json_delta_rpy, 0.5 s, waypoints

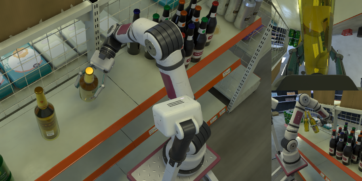R 690 176 151, -30 87 -40, -89 -40 -22, 69. Camera 29 611 1189, 41 -44 -80, -67 -74 6

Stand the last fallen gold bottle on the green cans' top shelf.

{"arm": {"position": {"x": 7.2, "y": 61.2, "z": -2.6}, "rotation": {"roll": 8.9, "pitch": 14.6, "yaw": -10.8}, "grip": 0.44}}
